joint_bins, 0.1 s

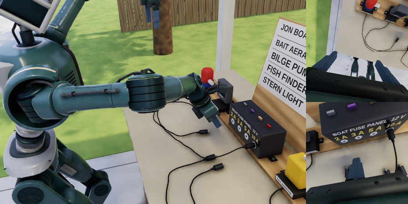R joints 104 35 -121 90 -108 53 -111, 606 -200 917, 50 -3 -87, -6 -100 0, 0. L joints 138 27 -123 70 -49 99 -147, 501 208 1212, 0 0 -100, 0 -100 0, 110. Torso joints 380. Base. Camera 186 -929 1496, 21 84 -50, 96 -28 -7

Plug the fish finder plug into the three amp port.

129 125 129 134 124 134 142 70 128 128 128 128 128 128 128 255 128 128 128 128
